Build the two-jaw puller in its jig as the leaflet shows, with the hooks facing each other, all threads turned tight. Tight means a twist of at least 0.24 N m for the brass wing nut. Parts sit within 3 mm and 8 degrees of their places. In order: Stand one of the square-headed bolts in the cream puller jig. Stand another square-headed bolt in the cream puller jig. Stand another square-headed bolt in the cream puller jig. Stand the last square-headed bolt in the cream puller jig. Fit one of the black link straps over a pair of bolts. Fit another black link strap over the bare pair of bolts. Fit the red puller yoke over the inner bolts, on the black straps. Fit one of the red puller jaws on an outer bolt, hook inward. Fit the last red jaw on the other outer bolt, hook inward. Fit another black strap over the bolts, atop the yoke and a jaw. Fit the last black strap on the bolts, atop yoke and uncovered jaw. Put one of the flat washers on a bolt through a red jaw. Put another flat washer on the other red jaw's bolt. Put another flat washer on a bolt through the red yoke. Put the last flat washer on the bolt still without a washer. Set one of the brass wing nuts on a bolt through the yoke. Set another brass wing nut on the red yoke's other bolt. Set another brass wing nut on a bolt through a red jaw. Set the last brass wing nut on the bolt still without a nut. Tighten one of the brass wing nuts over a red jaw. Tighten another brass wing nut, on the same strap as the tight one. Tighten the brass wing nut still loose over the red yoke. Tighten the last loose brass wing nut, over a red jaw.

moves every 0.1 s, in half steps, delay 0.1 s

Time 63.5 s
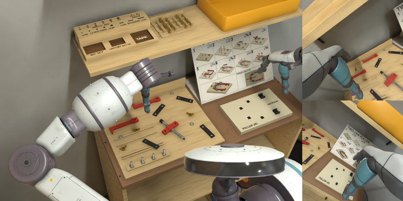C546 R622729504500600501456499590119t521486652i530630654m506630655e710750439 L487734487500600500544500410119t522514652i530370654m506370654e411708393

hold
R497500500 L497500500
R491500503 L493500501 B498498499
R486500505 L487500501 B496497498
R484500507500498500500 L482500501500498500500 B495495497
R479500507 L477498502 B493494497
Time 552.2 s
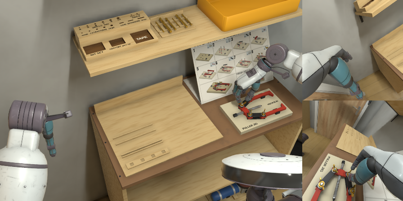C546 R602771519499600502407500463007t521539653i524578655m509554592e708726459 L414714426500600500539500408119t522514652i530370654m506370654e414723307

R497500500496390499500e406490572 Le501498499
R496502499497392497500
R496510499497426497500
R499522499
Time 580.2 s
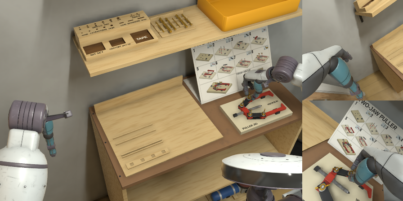C546 R613775529499600499467501595007t521539653i523577655m508554593e722731446 L414714426500600500539500408119t522514652i530370654m506370654e414724308

R497500500501592499500
R497500500501600496500t502501500
R497498500501604496500
R496498501501606496500t503501500e415484576
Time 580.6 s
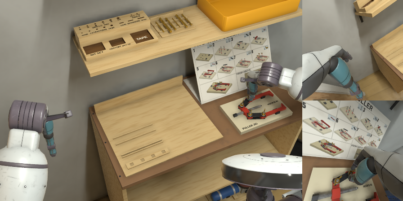C546 R613775529498600500540501592007t521538653i524577655m508554593e711730457 L414714426500600500539500408119t522514652i530370654m506370654e414724308

R496500501500606494500
R497498500500580494500e424478557
R497500500500538494500i500501500
Rt502502500
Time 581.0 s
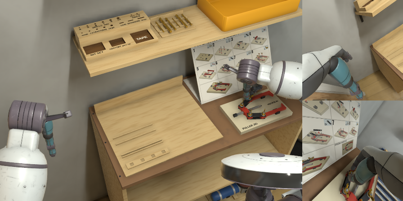C546 R612775529499600501576500564007t522538653i524577655m508554593e698726467 L413714426500600500539500408119t522514652i530370654m506370654e414724308

hold
hold
hold
R499496501500484500500
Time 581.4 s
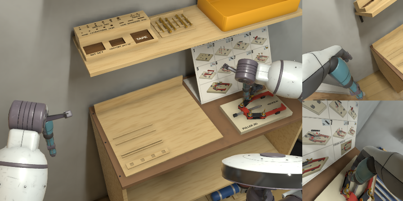C546 R612775529500600500576500564007t522539654i524577655m508554593e697726468 L414714426500600500539500408119t522514652i530370654m506370654e414724308

R501490501500468500500
R503480500500462500500
R501476499499456501500t500502499
R500484500499432501500t499500499e560502453
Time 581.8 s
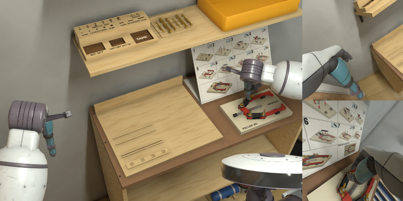C546 R612771529501600499551500586005t523541653i524577655m508554593e703726463 L414714426500600500539500408119t522514652i530370654m506370654e414724308

R500496500500406503500e573510435
R503500500500398503500t499498500
R504500499501402504500
R503500500500408506500
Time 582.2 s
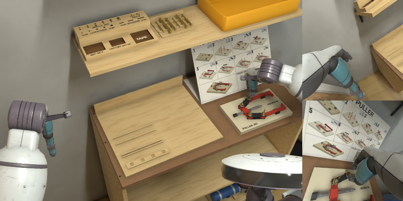C546 R613771529502600500480500598006t522539653i524577655m508554593e717729451 L414714426500600500539500408119t522514652i530370654m506370654e414723308

R501500501500414506500
R500500500499418504500e524504474
R501500501499422504500
R501498501499424504500
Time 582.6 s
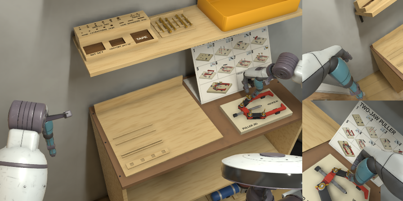C546 R612771529502600500433501574007t522539653i524577655m508554593e722731445 L414714426500600500539500408119t522514652i530370654m506370654e414723308

R501502501499426504500
R499500501497424503500
R499502501497420503500e473500532
R499500501497414503500
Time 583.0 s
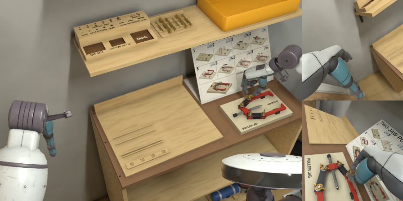C546 R613771530500600501402500518007t522539653i524577655m508554593e719732449 L414714426500600500539500408119t522514652i530370654m506370654e414723308

R500500500497408500500e447498554
R499502499497402500500 Le500502500
R497500500497396500500e418496574
R497504500496392499500
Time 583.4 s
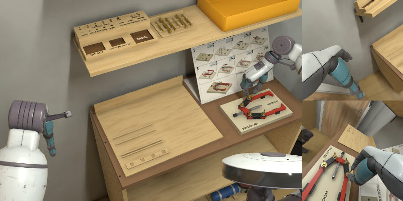C546 R613771529499600501410500455007t522539653i524577655m508554593e706732461 L414714426500600500539500408119t522514652i530370654m506370654e414724308

R496496501497390497500e400490575
R496504499496402496500 Le500500497
R497514500499444496500
R499520499499482496500
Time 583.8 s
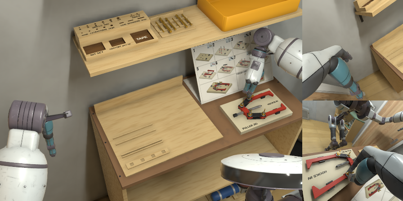C546 R612772530498600501455500410007t522539653i524577655m508554593e691730472 L413714426500600500539500408119t522514652i530370654m506370654e414723308

R503522497
R500510500499512499500
R500504500501552499500
R501500499501588499500
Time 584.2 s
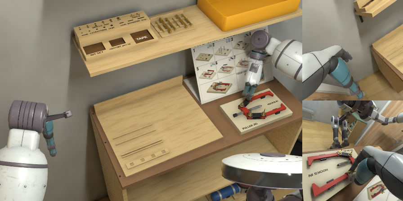C546 R612775530501600500442501418007t522539653i524577655m508554593e694732470 L413714426500600500539500408119t522514652i530370654m506370654e414723308

R504498499500604500500e587504438
R504498499500606503500
R501498499503606503500
R500498500503602503500i500499500e578496425
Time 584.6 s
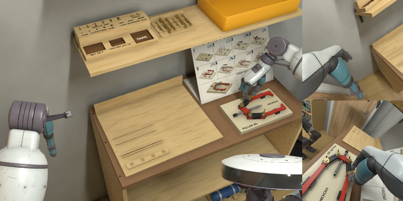C546 R613775530502600499402502482007t521538653i524578655m508554593e711733457 L414714426500600500539500408119t522514652i530370654m506370654e414724308

R501498499503592503500
R501498499503582503500
R499502499503578503500t501501501
R499500499503576503500
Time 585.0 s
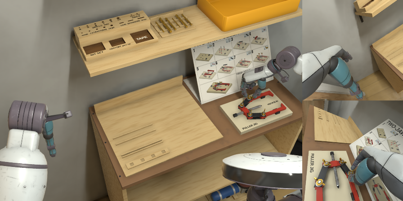C546 R612775530501600499414501551008t521538654i524577655m508554593e720732447 L414714426500600500539500408119t522514652i530370654m506370654e414723307

R500500500504576501500
R499498499503578500500t501502500i499499500
R499498499503578500500e499492504
R499500499501580499500t501502499
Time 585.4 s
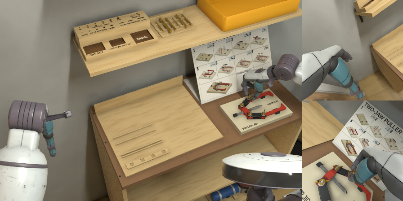C546 R613775529500600499449501586007t521538654i523577655m508554593e722731445 L414714426500600500539500408119t522514652i530370654m506370654e414723307

R499500499501586499500t502502499
R497500500503592497500t502502499
R497498500501598496500
R497498500501604496500e424482574
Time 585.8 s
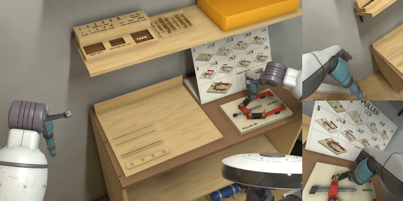C546 R613775529499600499513501599007t521539653i523577655m508554593e715730453 L414714426500600500539500408119t522514652i530370654m506370654e414723308

R496498501501606496500t502502500
R496498501500606494500e408480575
R497500500500576494500i500501500
R499498501500534494500
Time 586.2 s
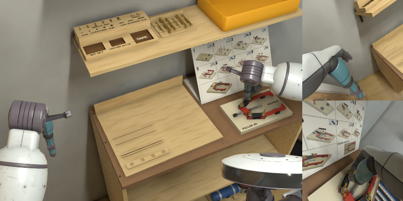C546 R612775529499600501576500565006t521540653i523577655m508554593e699727467 L413714426500600500539500408119t522514652i530370654m506370654e414723308

Re484488510
Rt503501500
hold
hold
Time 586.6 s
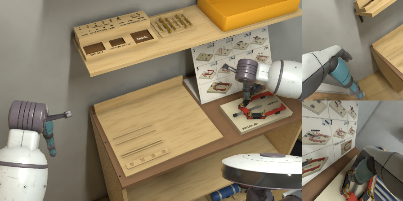C546 R613775529500600500576500564006t522539653i524577655m508554593e697726468 L414714426500600500539500408119t522514652i530370654m506370654e414724308

R499496501500488500500
R500492500500472500500
R503484500500464500500t501501499
R503478500499460501500
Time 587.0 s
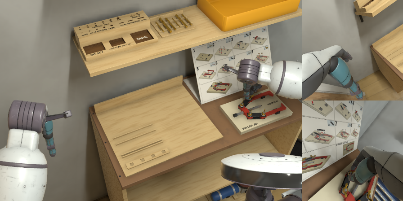C546 R613773530501600500562500579005t523540653i524577655m508554593e701726465 L414714426500600500539500408119t522514652i530370654m506370654e414724308

R500482500499440501500t499500500
R500494500500412503500t498499500e570510440
R501500499500400503500
R504500499500402503500t499499500
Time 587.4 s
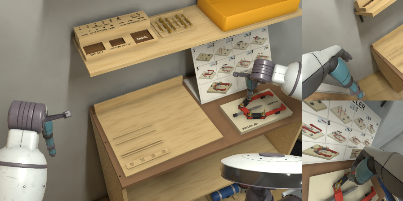C546 R612771530502600499512500599006t522540653i524578655m508554593e713727455 L414714426500600500539500408119t522514652i530370654m506370654e414724308

R503500500500406506500
R501500501500412506500e545508454
R500500500500418506500
R500500500499422504500
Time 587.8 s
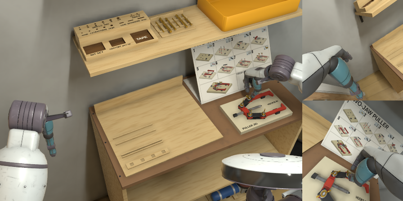C546 R612771529501600500442500582007t521539653i524578655m508554593e722730445 L414714426500600500539500408119t522514652i530370654m506370654e414723308

R503502500499424504500
R501502501499424504500
R501502501497424503500
R499502501497422503500e475500529
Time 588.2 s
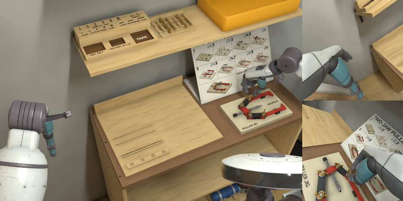C546 R613771529501600501410500544007t521539653i524578655m508554593e721731447 L414714426500600500539500408119t522514652i530370654m506370654e414723308

R497500500497420503500
R499500501497414500500
R500502500497406500500e437498564
R497502500497398500500
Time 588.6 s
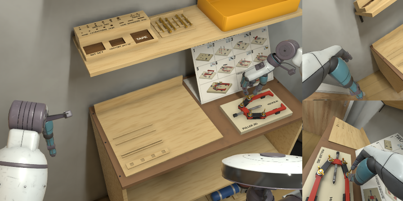C546 R613771530499600502404500472007t521539653i524578655m508554593e712731456 L414714426500600500539500408119t522514652i530370654m506370654e414724308

R497500500496392499500
R497502500497390497500e401494576
R497502500497392497500
R497508497497426497500
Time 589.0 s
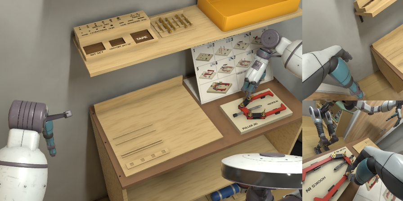C546 R613771530498600502445500417007t521539653i524578655m508554593e694731470 L414714426500600500539500408119t522514652i530370654m506370654e414723308

R497524497496470496500
R501524499
R503514500500502497500
R500506500500536497500e529496481
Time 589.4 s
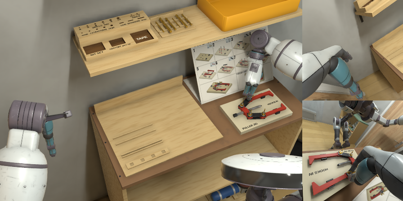C546 R612775530500600500453500412007t521539653i524578655m508554593e690733473 L414714426500600500539500408119t522514652i530370654m506370654e414724308

R499502499500578497500
R503498500500600500500
R504500499501606501500e592500431
R503498500503606503500
